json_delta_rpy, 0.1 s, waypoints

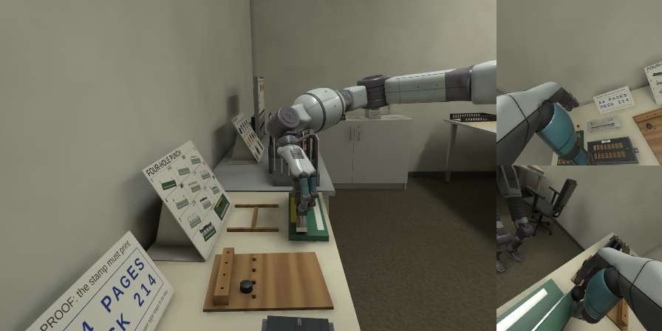R 653 -321 121, 3 0 -100, -14 99 0, 37, tips 21 29 153, 34 86 154, 9 87 154. L 725 148 589, 0 0 -100, -99 -12 0, 119, tips 22 14 152, 30 -130 154, 6 -130 154. Camera 868 541 479, -7 -96 -26, -100 8 -4

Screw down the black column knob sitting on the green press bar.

{"right": {"position": {"x": 0.6, "y": 1.4, "z": 0.4}, "rotation": {"roll": -0.4, "pitch": 0.9, "yaw": 27.0}, "thumb": {"thumb_x": -0.1, "thumb_y": 0.1, "thumb_z": 0.0}, "middle": {"middle_x": 0.0, "middle_y": -0.6, "middle_z": -0.1}}, "left": {"position": {"x": 0.1, "y": 0.8, "z": 0.1}, "rotation": {"roll": -0.1, "pitch": 0.0, "yaw": 0.0}}}
